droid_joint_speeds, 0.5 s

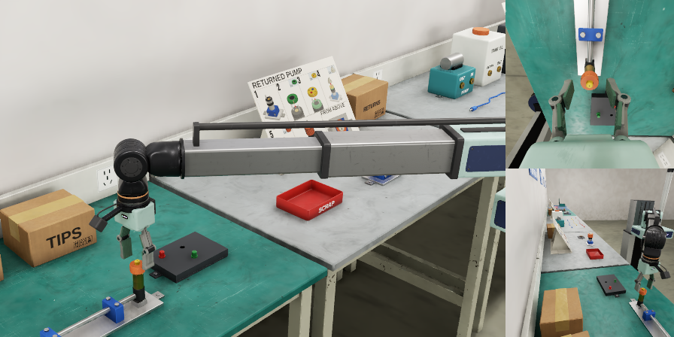R joints 35 92 265 265 0 -92 139, 863 -564 127, 0 0 -100, 11 -99 0, 56. Torso joints 638. Base. Camera 1618 536 949, -64 -64 -42, -71 70 2

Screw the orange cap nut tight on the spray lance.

[0.00, 0.16, -0.029, -0.029, 0.00, -0.16, 0.00, 0.42, 0.000, 0.000, 0.000, 0.000]
